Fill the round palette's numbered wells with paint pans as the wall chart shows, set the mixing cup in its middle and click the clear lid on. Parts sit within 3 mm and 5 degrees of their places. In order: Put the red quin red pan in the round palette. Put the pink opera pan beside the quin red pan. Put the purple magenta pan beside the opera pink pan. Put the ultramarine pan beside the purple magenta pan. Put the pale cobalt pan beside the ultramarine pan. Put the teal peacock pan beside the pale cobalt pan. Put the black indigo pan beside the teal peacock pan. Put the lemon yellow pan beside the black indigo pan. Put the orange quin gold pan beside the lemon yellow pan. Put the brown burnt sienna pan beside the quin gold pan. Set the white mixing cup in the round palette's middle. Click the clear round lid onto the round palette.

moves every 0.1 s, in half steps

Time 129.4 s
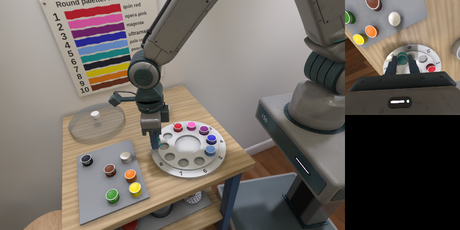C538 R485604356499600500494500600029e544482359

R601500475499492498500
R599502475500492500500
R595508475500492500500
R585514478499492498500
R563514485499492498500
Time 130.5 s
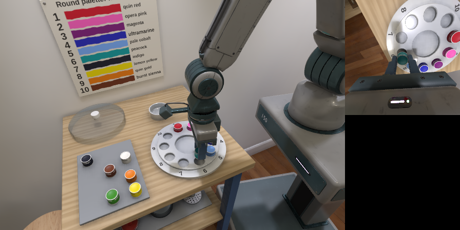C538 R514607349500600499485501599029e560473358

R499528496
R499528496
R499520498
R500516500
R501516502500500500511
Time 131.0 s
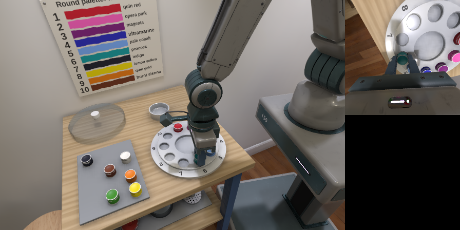C538 R513613348500600499485501599029e554476356

R500512500
hold
hold
hold
hold
R500474500
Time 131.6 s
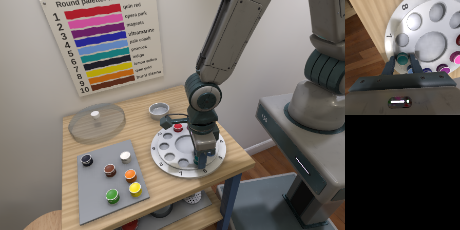C538 R513614348500600499485501599040e553477356

R498452501
R485458501
R465478501
R434492503
R413498504
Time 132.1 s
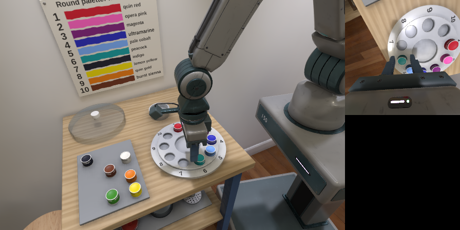C538 R506606348500600499485501599040e556475357

R402500503
R398500503
R398500505
R398500505
R398498505
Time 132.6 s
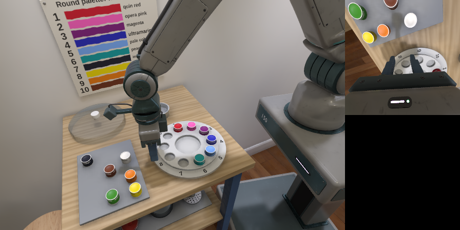C538 R478606349501600499485501599040e541485357

R398498503
R398500503
R398500503
R398500505501500502500
R400500504
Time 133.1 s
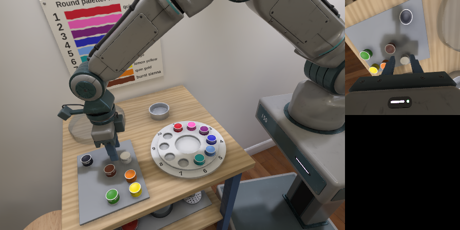C538 R450606350501600499485501599040e525502358

R404504503
R412506502
R433508501
R456508502
R479504501
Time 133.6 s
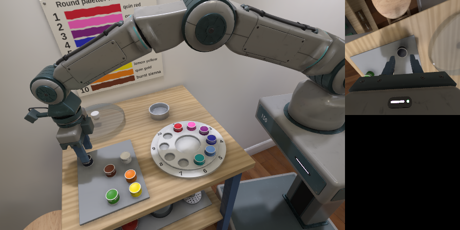C538 R430608351501600499485501599040e514522360

hold
hold
hold
R497512497
R496526495
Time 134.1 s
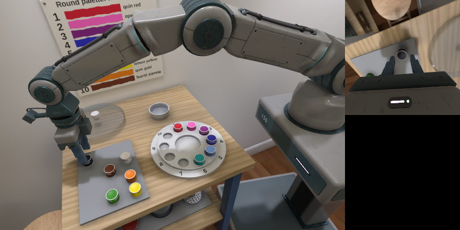C538 R429609351500600499485501599040e513524360

R497530497
R500524500
R500514500
hold
hold
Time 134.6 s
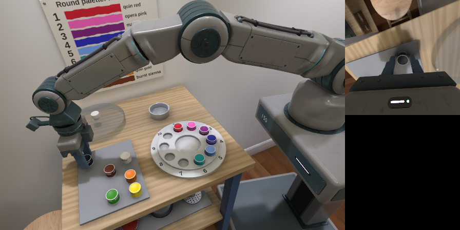C538 R429615351500600499485501599040e512527359

R501500502500500500486
hold
R500500500
hold
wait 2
R500474500
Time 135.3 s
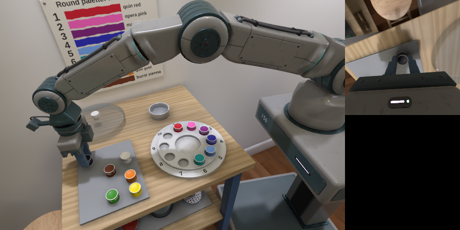C538 R429615351500600499485501599029e512527359

R504450501
R519446500
R537460498
R563476498
R586490499e552412485
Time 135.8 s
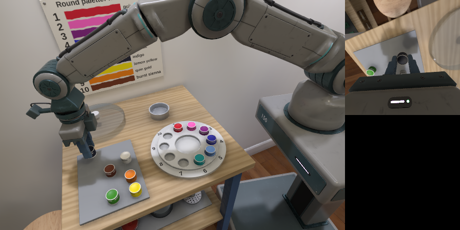C538 R437604350500600499485501599029e519512359

R600498496e558414485
R604500495
R604500497
R602500497
R602502497
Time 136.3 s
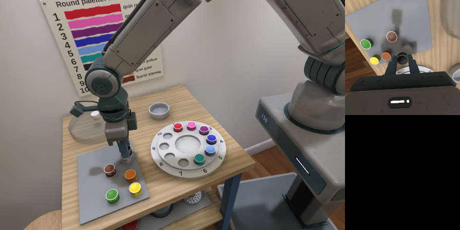C538 R464604349499600499485501599029e535491356

R602502497
R602500497
R602500495
R595508495
R587514496
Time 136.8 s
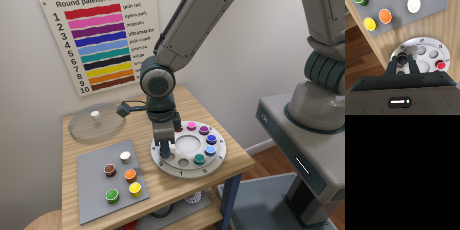C538 R492604348499600499485500599029e549479356

R565516497
R544510498
R521506499
hold
hold
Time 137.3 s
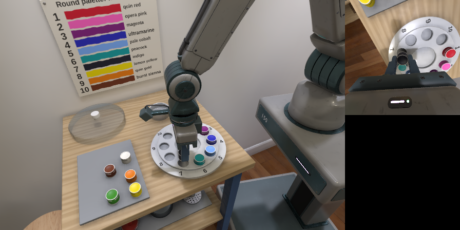C538 R502607347500600500485500599029e553476356

hold
hold
R499514498
R499526496
R499526496
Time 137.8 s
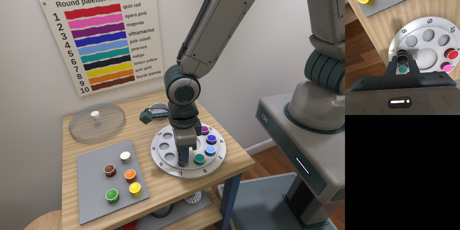C538 R502610347500600500485500599029e551478356

R500520500
R500518500
R500516500500500500511
R500510500
hold
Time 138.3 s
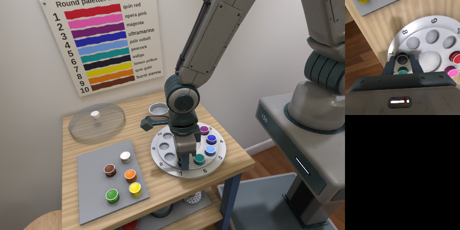C538 R502614347500600500485500599040e548480355

hold
hold
hold
R500474500
R497452499
R489458491500510500500
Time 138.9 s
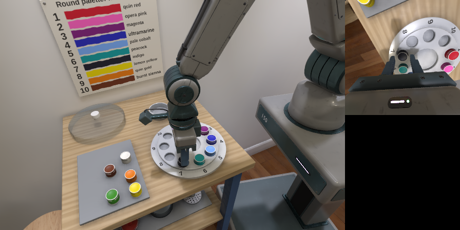C538 R501608347500600500486500599040e552478356

R470478480500520500500
R448492465499524498500
R432498453500524500500
R421500446500524500500
R418500445500524500500
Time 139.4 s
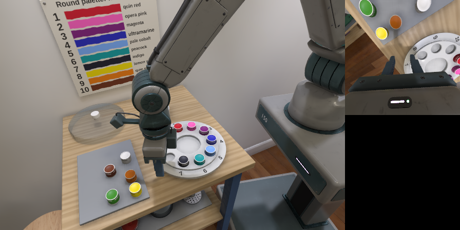C538 R485606335500600500509500600040e547483349

R424504449500526500500
R432508453498524501500
R448508465499518503500
R465508478501514502500
R484504489
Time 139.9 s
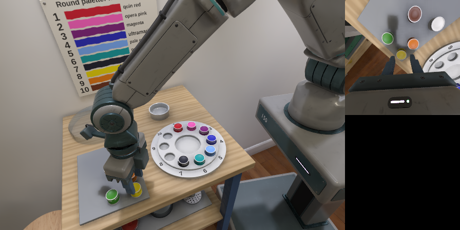C538 R470608326500600500526500596040e538494341

hold
R500500500498500501500
hold
R500502500
R500512500
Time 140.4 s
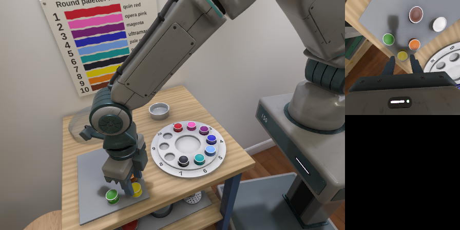C538 R470609326500600499526501596040e538494341

R500524500
R500528500
R500526500
R500514500
hold
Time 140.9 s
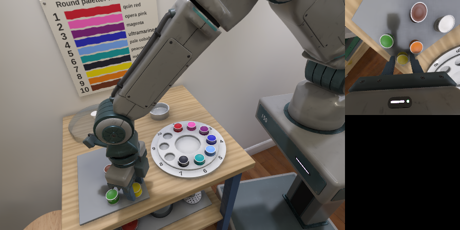C538 R470614326500600499526501596040e535497340

R501500502
R501500502500500500486
hold
hold
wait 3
R500474500
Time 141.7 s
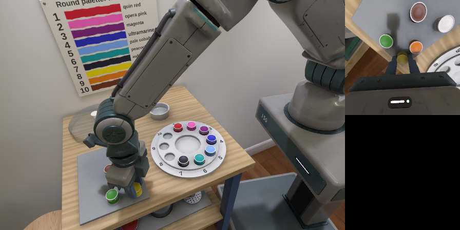C538 R470614326500600499526501596029e535497340

R501452502500498500500
R510448511500490500500
R522460527502480499500
R534476545500476500500
R546492563500476500500
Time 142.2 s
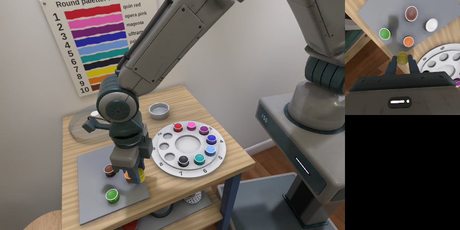C538 R474604331500600500514501599029e541489345

R553500571500476500500
R555502570500476500500
R554508566502476499500
R548514562501476497500
R537514547501480497500
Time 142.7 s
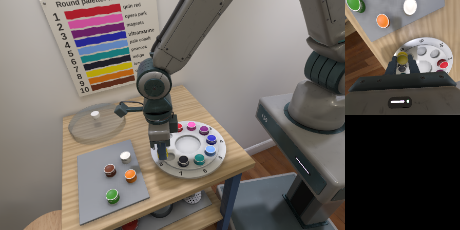C538 R489605349500600500492500600029e547481357

R523510532500486500500
R511504513500492500500
R503502503
hold
hold
